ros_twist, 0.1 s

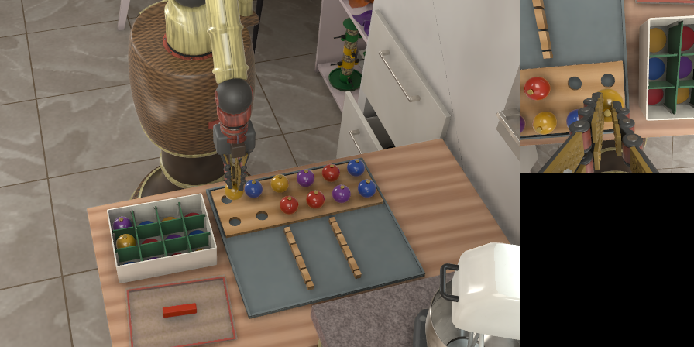R 553 -108 164, 0 1 -100, -20 -98 -1, 10. Base. Camera 1717 -641 1557, -61 31 -73, 43 90 3

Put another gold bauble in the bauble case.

twist: {linear: {x: -0.075, y: -0.209, z: 0.000}, angular: {x: 0.00, y: 0.00, z: 0.00}}
gripper: {position: 0.009}
cmd_vel: {linear: {x: 0.000, y: 0.000}, angular: {z: 0.00}}
